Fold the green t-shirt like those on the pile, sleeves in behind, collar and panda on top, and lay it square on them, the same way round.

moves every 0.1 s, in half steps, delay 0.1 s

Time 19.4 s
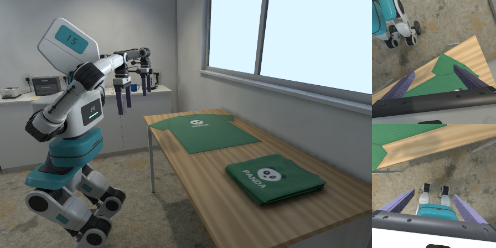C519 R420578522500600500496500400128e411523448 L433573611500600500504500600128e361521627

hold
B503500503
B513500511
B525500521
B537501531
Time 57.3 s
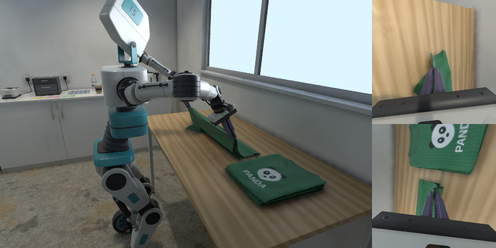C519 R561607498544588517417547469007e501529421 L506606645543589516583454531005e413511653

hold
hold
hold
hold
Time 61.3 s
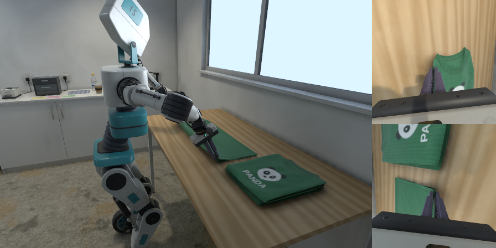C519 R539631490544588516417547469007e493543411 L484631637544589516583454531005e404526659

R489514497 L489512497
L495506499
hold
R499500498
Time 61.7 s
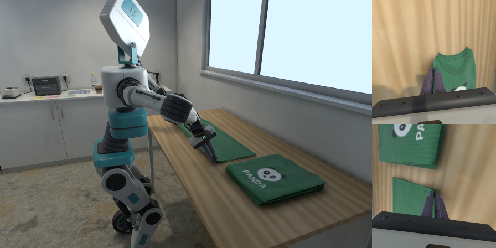C519 R537633489544588516417547469007e493544410 L482633636543589516583454531005e403528659

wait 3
R499502498500500500504 L497502499500500500510
R496504498500500500512 L495504499500500500515
hold
R497500499
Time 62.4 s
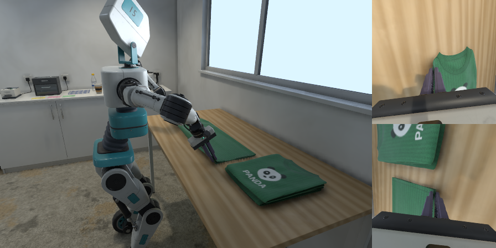C519 R536633489544588517417547469007e492544410 L481633636543589516583454531005e402529660

hold
R500500500500500500508 L500500500500500500508
R500500500 L499498498
R497498499
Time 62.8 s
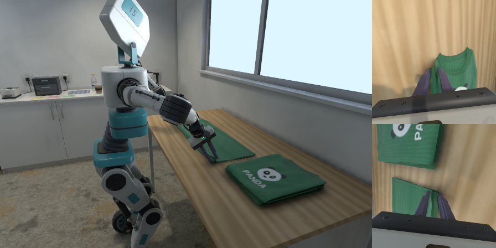C519 R536633489544588516417547469028e492544410 L481633636543589516583454531028e402529660

L497498499
R497496499 L497498499
R495494499 L494494497
R489490497 L491490496
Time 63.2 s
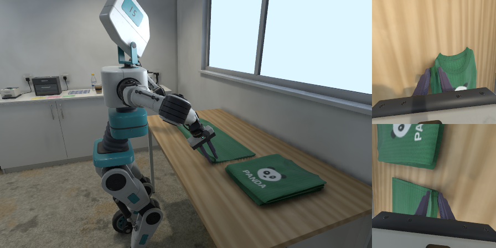C519 R536633488544588516417547469027e492544410 L480633636543589516583454531028e401529660

R486488496 L486488496
R488488495500500500503 L486488496
R489488497 L488488495
R489486497500500500506 L489486497500500500505
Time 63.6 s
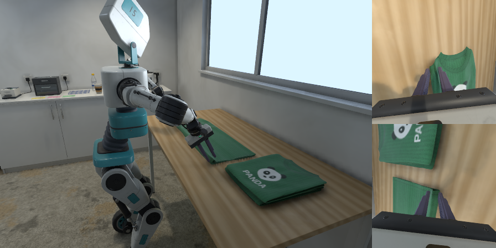C519 R533630488544588516417547469027e489544408 L478630635543589516583454531028e397529660

R486474496 L486474496
R484460493500500500503 L484462496500498500508
R483456494 L484456496
R485458495500500500503 L485456495500500500504e447534496
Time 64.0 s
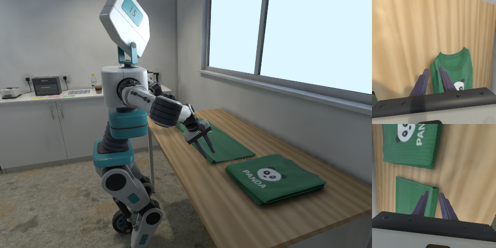C519 R530623486544588517417547469036e485544405 L475623634544588516583453532036e389531659

R491468496 L487460494e456528495
R496482498 L487464494e480488493
L490472499e493464492
Le495476496
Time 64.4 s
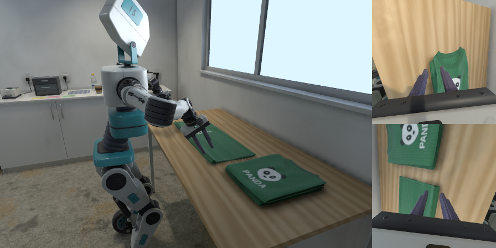C519 R528618486544588517418547469039e481543403 L472615632544588516583453531040e381534658

hold
hold
hold
L502500499
